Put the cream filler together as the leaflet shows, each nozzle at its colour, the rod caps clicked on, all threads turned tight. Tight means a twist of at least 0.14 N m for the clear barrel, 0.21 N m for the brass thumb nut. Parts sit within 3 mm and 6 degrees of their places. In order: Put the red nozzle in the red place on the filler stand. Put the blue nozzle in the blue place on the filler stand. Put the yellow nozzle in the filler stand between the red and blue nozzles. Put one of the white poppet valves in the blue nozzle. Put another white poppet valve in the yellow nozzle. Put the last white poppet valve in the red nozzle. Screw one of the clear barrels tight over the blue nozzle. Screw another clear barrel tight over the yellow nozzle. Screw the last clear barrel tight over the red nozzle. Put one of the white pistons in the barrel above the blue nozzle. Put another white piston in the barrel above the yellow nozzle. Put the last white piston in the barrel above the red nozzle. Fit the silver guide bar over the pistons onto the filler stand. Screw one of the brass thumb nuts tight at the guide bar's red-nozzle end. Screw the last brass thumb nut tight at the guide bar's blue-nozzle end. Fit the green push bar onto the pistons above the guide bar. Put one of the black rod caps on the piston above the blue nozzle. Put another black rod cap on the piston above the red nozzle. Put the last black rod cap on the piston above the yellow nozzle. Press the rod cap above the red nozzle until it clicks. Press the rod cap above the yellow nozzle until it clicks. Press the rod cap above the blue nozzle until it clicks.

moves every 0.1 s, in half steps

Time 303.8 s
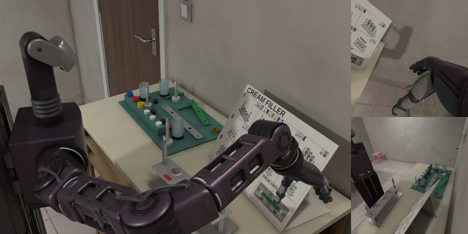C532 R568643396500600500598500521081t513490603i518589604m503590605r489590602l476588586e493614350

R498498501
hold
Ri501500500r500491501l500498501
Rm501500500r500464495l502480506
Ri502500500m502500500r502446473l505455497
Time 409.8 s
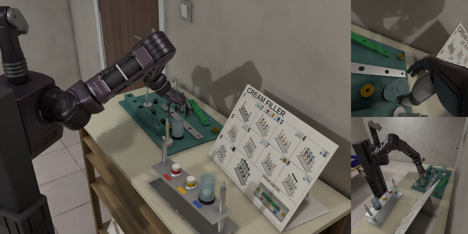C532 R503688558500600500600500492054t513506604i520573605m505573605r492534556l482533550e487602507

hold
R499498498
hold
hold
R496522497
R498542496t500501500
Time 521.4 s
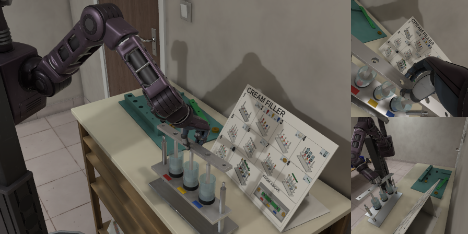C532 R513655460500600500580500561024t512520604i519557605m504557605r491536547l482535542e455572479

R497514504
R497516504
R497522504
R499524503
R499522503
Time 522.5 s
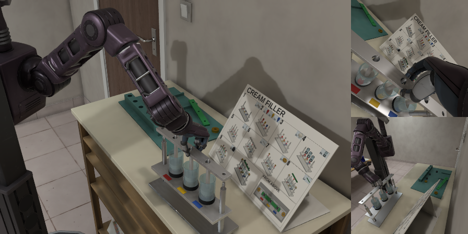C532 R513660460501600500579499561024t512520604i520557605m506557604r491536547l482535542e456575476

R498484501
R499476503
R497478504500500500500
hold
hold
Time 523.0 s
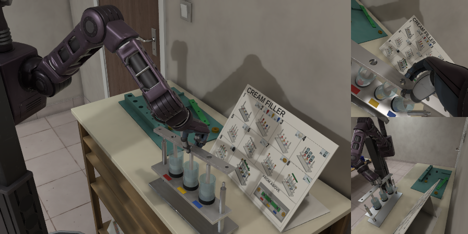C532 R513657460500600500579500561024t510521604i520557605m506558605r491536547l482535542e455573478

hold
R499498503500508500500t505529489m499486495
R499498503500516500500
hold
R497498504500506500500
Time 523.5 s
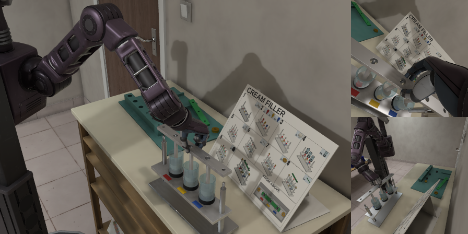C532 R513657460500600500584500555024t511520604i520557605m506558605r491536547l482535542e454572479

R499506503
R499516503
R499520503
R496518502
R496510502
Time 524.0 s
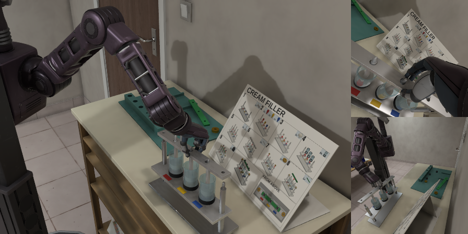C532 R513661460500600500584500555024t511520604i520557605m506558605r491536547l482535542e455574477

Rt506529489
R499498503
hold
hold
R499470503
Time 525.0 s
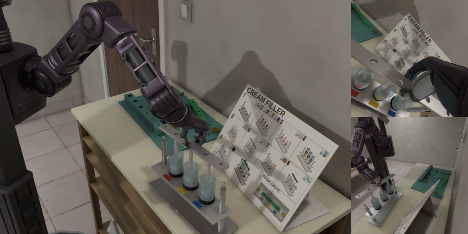C532 R513655460500600500584500555024t513520604i520557605m506557605r491536547l482535542e454571480

hold
R499498503500492500500
R499500503500486500500
R501502502500488500500
R498506501500494500500
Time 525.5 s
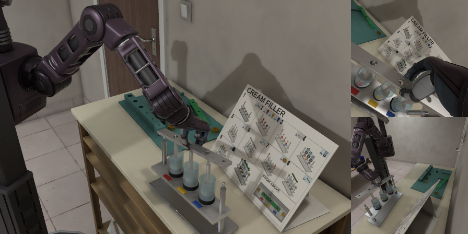C532 R513655460500600500580500560024t513520604i520557605m506557605r491536547l482535542e454573478

R498516501
R497526504
R497532504
R499530503t502529489
R498518501
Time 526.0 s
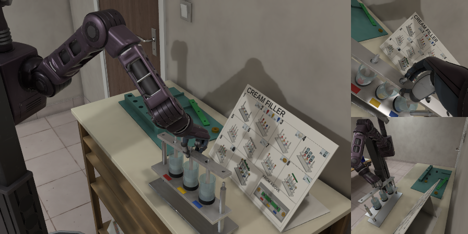C532 R513661460500600501580500560024t513520604i520557605m506557605r491536547l482535542e456576476

hold
hold
R497498504
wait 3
R499494503
R499482503500498500500
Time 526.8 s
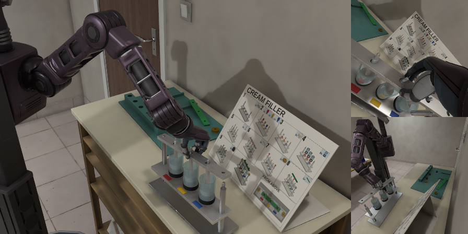C532 R513662460500600501580500560024t513520604i520557605m506557605r491536547l482535542e456576476

R499474503
R498496501
R498526501
R499548498
R498548501t501529489i499486496
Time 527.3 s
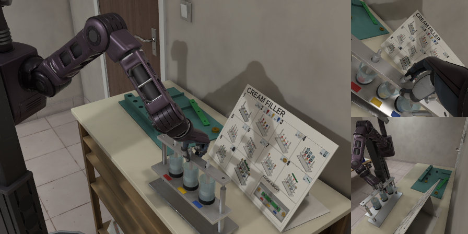C532 R513665460500600501579500561024t513520604i520557605m506557605r491536547l482535542e457578475

R497530504
hold
hold
R499476503
R497446504
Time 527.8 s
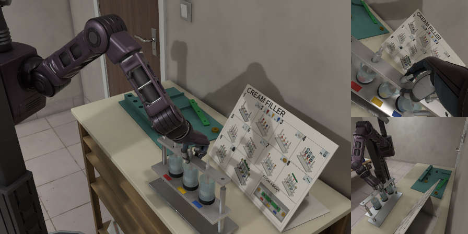C532 R513665460500600501579500561024t513520604i520557605m506557605r491536547l482535542e457578474

R499446503
R496468502
Rt502518493i498490497m499489496
Rt502509497i499492498
Rt499488507i501502503m500501504r500497509l501497508
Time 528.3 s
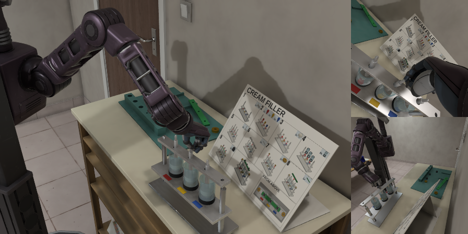C532 R513660460500600501579500561000t513542599i519546603m504545602r491536547l482535543e456575476

Rt499490506i501501502m501501503
Rt499493505i500499501m501500502
Rt500500502i500496500m500496501l500500502
Rt500503500i500495500
Rt500503500i500495500
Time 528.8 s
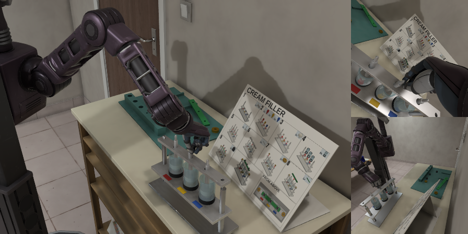C532 R513660460500600501579500561000t512535604i520544605m505543606r491533556l482532550e455575476

Rt501511496i499495498m500495497r500501499l500501499
Rt503521491i497491496m499490494r500500498l501500498
Rt504527486i496488494m499487492r500500497l501500498
Rt502517493i498492497m500492496l501500498
Rt501504498i501496498m502499499r500500498l501500498
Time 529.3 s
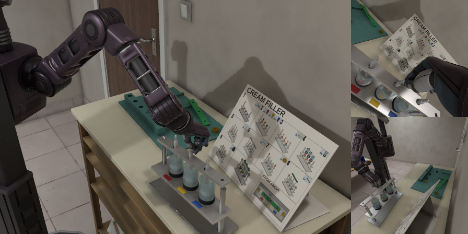C532 R513660460500600501579500561000t512541603i518545606m504540604r492533553l483533548e456575476

Rt501499500i504497499m501501501r500500498l500500498
Ri501498499r500500498l500500498
Rr500501498
Rt499500499m499500500l500501499
R501494497t499499499i499499500m499501500l500501500
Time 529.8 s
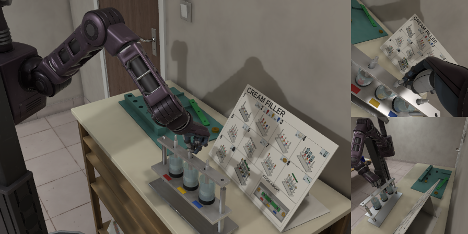C532 R513660460500600501579500561000t513539603i521545605m504541605r492534550l482533545e456575476

R508482485t499491501i501506501m500509501r500500501l500500501
R520470468497502499500t499479502i502516501m500516501r500500504l500500503
R538470449t499473501i501520500m500525501l500499503
R549480436i499517499m500519500r500500504l500500503
R553496430r500500502
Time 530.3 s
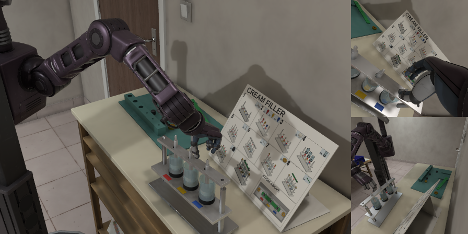C532 R520654451500600500580500560036t512515604i522563606m504564606r492534554l482533549e459580474

R546510438t500496500m501503499
R531520458
R516522479t500501501i499500500
R506514495
hold
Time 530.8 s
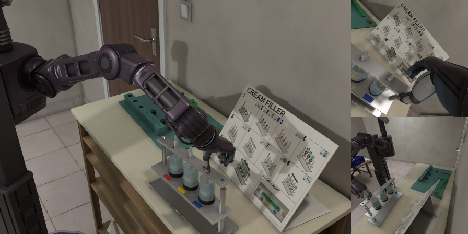C532 R528658441500600500580500560043t512512605i520567605m505567605r492534555l482533550e464594467

hold
R499518503
R499536503t500501500
R499538503t501506500i500497500m500497500
R500524504t500501500i500499500m501500500
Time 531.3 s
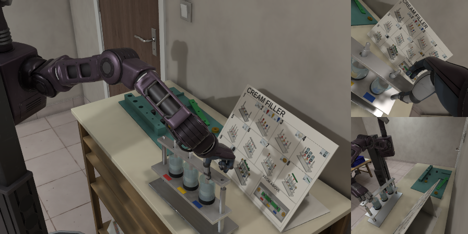C532 R528664441500600500580500560038t513515605i520566605m505566605r492534555l482533550e465597467

Rt501507499i500496500m500496500
R498502505t500498500i501500500m500500501
Rm499500500
Rt500498500i500495500m500495500
hold
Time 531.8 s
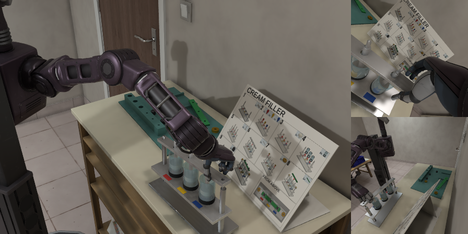C532 R528665441500600500580500560036t513514605i520562606m505562605r492534555l482533550e465598467

Ri500494500
Ri500494500m500495500
Ri500494500m500495500
Ri500494500m500495500
Ri500500499m500495500
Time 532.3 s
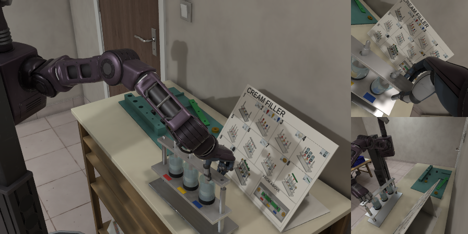C532 R528665441500600500580500560029t513514604i520555606m505556605r492534555l482533550e465598467

Rm500495500
Rt500502500i500498500m500499500
Rt500510499i499494499m500497498
Rt501517497i499491498m500494497r500500497l500500498
Rt501520496i498490497m499492496l501500498
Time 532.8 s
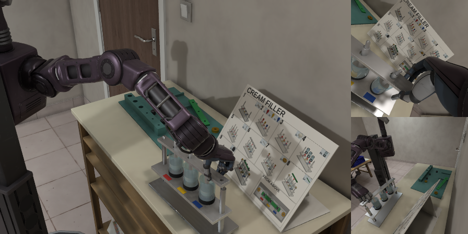C532 R528665441500600500580500560026t513515604i520554605m506554605r492534555l482533549e465598467

hold
Rt501519496i499489497m499491496r500500498l501501498
Rr500500498
Rr500500498l500500498
hold
Ri498490497r500500498l500500498
R500498504
R503498505
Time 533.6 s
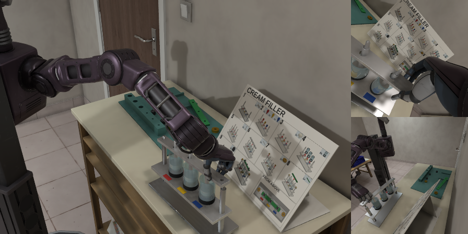C532 R528665441500600500580500560025t513515605i520553605m505553605r492534549l482534544e465598467

R503502505m500492497r500501498l500501499
R500508504
R499512503
R499500503
hold
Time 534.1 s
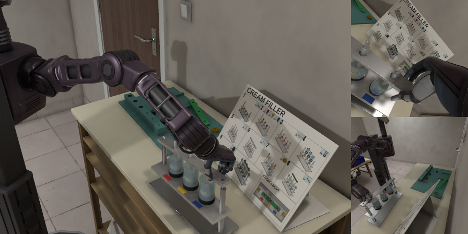C532 R529665441500600500580500560025t512515605i520553605m505553605r492535548l482535543e466599467

R499500503r499501499l500500499
hold
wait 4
R500498504502500499500
hold
R500504504
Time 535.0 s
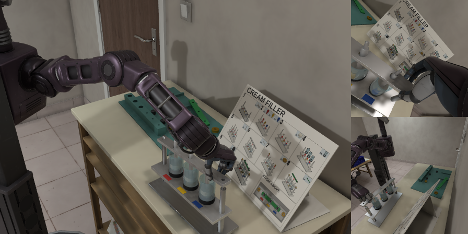C532 R529665441500600501580500560025t512515605i520553606m505553605r491536547l482535543e465599467

R499506503
R497508504
R497510504
R497510504
R499510503
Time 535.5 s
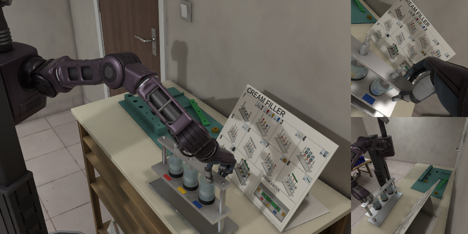C532 R529668441500600501580499560025t512515605i520553606m505553605r491536547l482535543e466600466

R499510503
R497510504t503520496
R497510504
hold
hold
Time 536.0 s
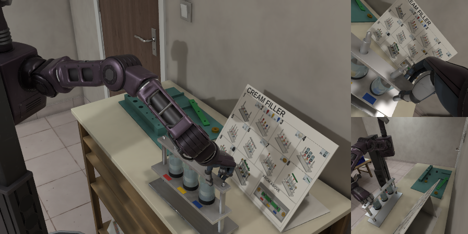C532 R529670441500600501580499560025t513516605i520553606m505553605r491536547l482535543e466601466

Rt502518496m500492497
Rt501508499i499496499m500497499
Rt500499500i500501500m500501500
Rt500497500i500503500m500503500
Rt500496500i500504500m500504500
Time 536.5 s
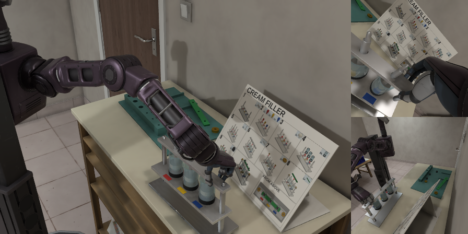C532 R529670441500600501580499560029t512514605i520555606m506555606r491536547l482535543e466602466

Rt500490499i500516499m500515499r500499502l500500501
Rt500493500i500514500m500513500r500499505l500498504
Rt500499500i500509500r500499504l500499503
Rl501499505
R496488502r501498503
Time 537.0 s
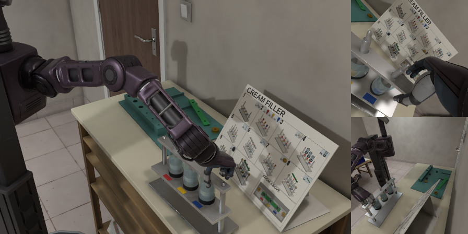C532 R529671441500600501580499560048t512508605i520569606m506569606r491534551l481533546e466602466

R494476501l501499503
R497454508500504500500l500500501
R506436522500508500500r500500501l500500501
R514424533500510500500l500500501
R518424538500512500500r499501502
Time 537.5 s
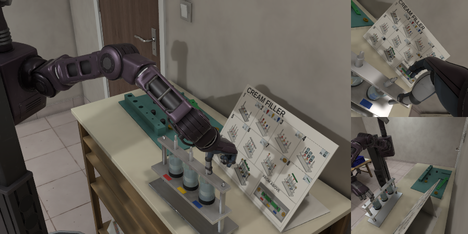C532 R530661443500600500582499558047t512510605i520568606m506569606r492533554l482533549e465593470

R514444529r500501501
R505472515500504500500
Rr500500501
hold
hold
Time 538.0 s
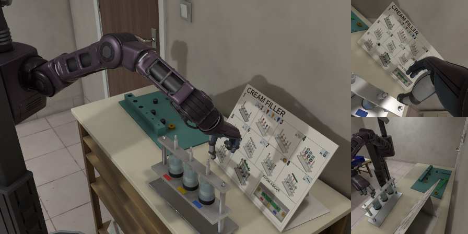C532 R532652447500600500584500554047t512510605i520568606m506569606r492533556l482533550e464589473

B500500502
B500500510
B500500523
B500500538
B500500551
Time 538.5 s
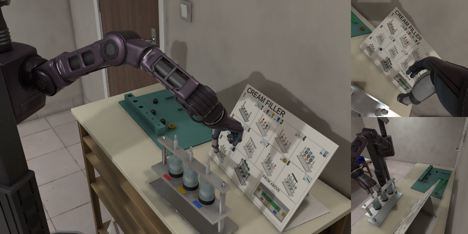C532 R535652455500600501582499557047t512510605i520568606m506569606r492533556l482533550e467589480

B501500561
B501500568
B500500573
B500500575
B501500574
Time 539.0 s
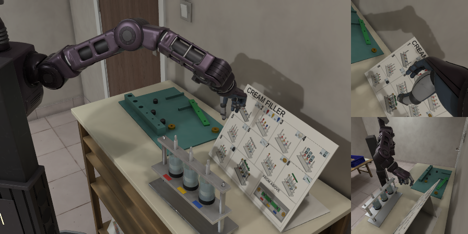C532 R543652499500600500566500575047t512510605i520568606m506569606r492533556l482533550e471589507

B501500568
B500500559
B500500549
B500500537
B500500522
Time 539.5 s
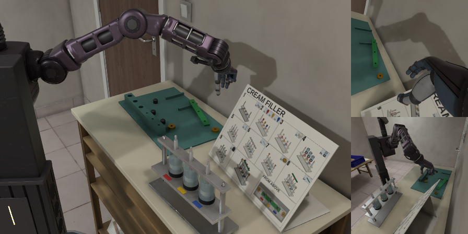C532 R541652542500600500546500589047t512510605i520568606m506569606r492533556l482533550e469589530

hold
hold
hold
hold
hold
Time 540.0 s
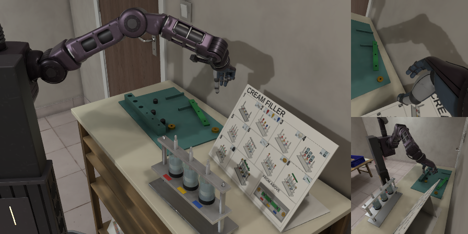C532 R540652544500600500545500589047t512510605i520568606m506569606r492533556l482533550e469589531

R497546526
R498592547m500499500
R497624559498500501500t501506499i499497499m500497499r500501499
R499626558t500503500i500497500m500497500r500501500
R497626555499498498500t500507499i499496499m500496499r500500499
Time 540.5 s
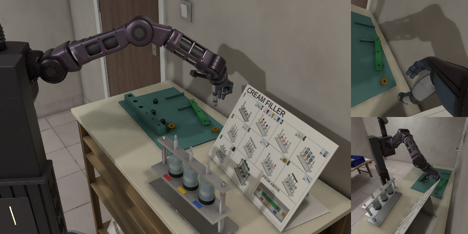C532 R540673553499600500545501589041t513513604i520566605m506567605r492534555l482533550e473599535

R496626553t500500501i500500501m499500500r500500501
R497626550t500499500i500501500m499500500
R497620546i500501500m500501500
R498578528t500499500
hold
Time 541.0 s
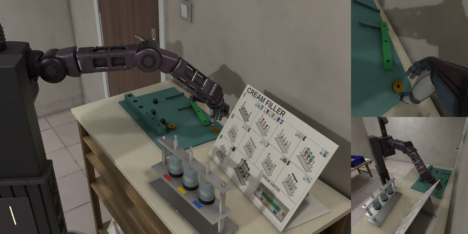C532 R540701564500600499544501590040t513513604i520566605m505566605r492534556l482533550e477620537

R496500502r500500499
hold
hold
R495522503
R493542503t500505500i500495500m500496500
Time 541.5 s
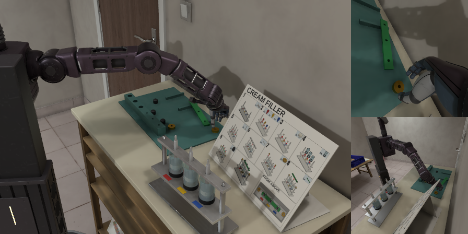C532 R540703565500600500544500590041t513513604i520566605m505566605r492534555l482533550e477622537

R495544503
R496528502500500500500t500505500m500496500
R496512500t500504500i500496500m500496500
Rt500504500i500496500m500496500
Rt500504500i500496500m500496500
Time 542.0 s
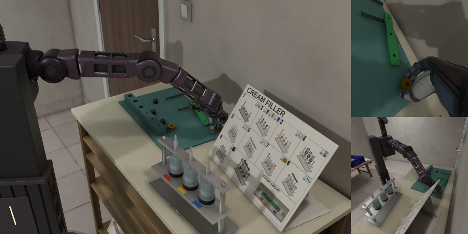C532 R540710565500600500544500590028t513519605i520559605m505560605r492534555l482533550e477628537

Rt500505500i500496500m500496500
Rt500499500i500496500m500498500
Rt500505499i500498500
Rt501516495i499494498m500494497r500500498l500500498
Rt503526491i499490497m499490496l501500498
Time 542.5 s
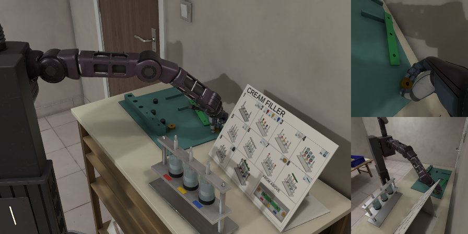C532 R540710565500600500544500590024t512521604i520556605m505558605r492534555l482533550e477628537

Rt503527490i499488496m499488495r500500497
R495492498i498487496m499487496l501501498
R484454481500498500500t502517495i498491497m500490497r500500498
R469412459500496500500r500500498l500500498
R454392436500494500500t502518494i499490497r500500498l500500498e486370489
